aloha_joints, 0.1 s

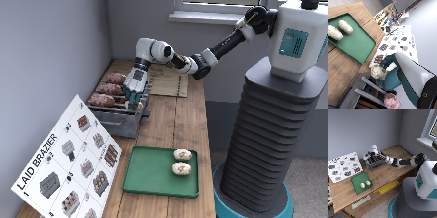R joints 39 30 88 37 -87 -35, 586 -412 992, 12 -23 -97, 86 51 -1, 38, tips 15 20 124, 24 74 125, 6 73 125, -10 43 56, -22 41 51. Torso joints 361. Base. Camera 1204 199 1561, -66 -49 -57, -62 79 3
[0.674, 0.528, 1.536, 0.653, -1.523, -0.608, 0.40, 0.015, 0.020, 0.124, 0.024, 0.074, 0.125, 0.006, 0.073, 0.125, -0.010, 0.043, 0.056, -0.022, 0.041, 0.051, 0.361, 0.000, 0.000, 0.000]

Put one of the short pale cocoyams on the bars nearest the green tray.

[0.629, 0.656, 1.504, 0.777, -1.445, -0.628, 0.24, 0.015, 0.031, 0.122, 0.023, 0.068, 0.124, 0.006, 0.068, 0.123, -0.010, 0.042, 0.056, -0.021, 0.041, 0.051, 0.361, 0.000, 0.000, 0.000]
